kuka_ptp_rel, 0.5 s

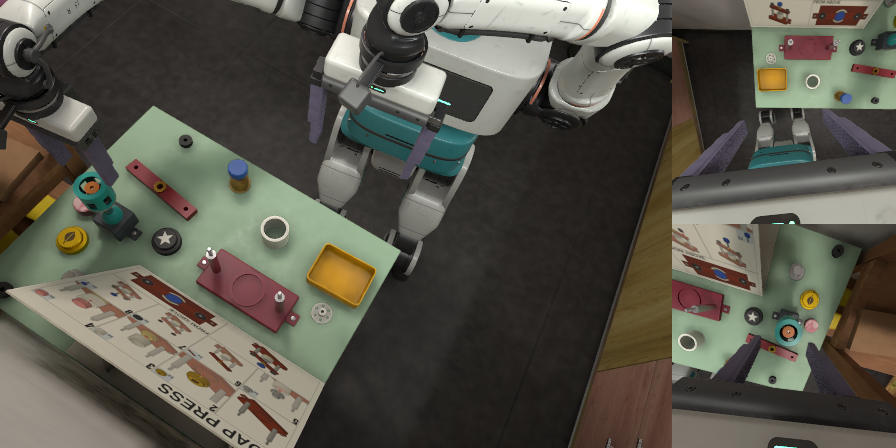R joints 127 56 -115 67 -74 103 9, 494 -468 1068, -1 1 -100, -2 -100 -1, 77. L joints 152 -7 -117 61 -22 99 -123, 369 -54 1219, 0 0 -100, 0 -100 0, 128. Torso joints 325. Camera 745 -13 1758, -43 -5 -90, -36 92 12

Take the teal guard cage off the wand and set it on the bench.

R: PTP_REL {A1 -2.79, A2 -0.77, A3 -0.57, A4 -3.18, A5 -0.17, A6 -2.40, A7 4.01}
